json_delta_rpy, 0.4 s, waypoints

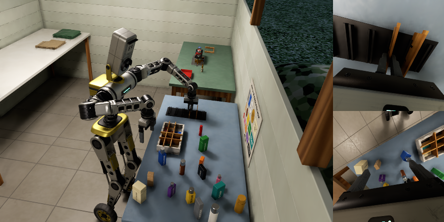R 390 -250 275, 0 0 -100, 0 100 0, 110. L 413 448 43, 0 0 -100, 97 25 0, 12. Base. Camera 924 -1293 1189, -32 78 -54, 91 41 5

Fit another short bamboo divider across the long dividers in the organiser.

{"right": {"position": {"x": 0.0, "y": 0.1, "z": 0.1}}, "left": {"position": {"x": -0.1, "y": 0.1, "z": 3.4}, "grip": 0.00}}
